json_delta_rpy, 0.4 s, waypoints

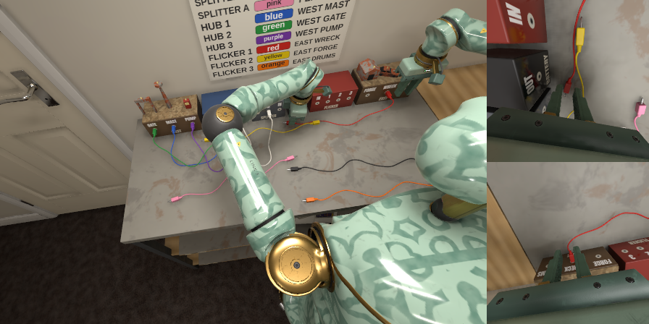R 604 -239 106, 7 0 -100, 0 100 0, 22. L 623 115 36, 16 7 -99, -97 20 -14, 21. Base. Camera 83 296 692, 51 2 -86, -13 -99 -9

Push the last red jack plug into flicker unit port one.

{"right": {"position": {"x": -0.1, "y": 0.1, "z": 0.1}}, "left": {"position": {"x": 2.2, "y": 0.4, "z": -10.0}, "rotation": {"roll": 0.0, "pitch": 0.0, "yaw": -0.1}}, "base": {"forward": 0.0, "left": -0.2, "turn_left": 0.0}}
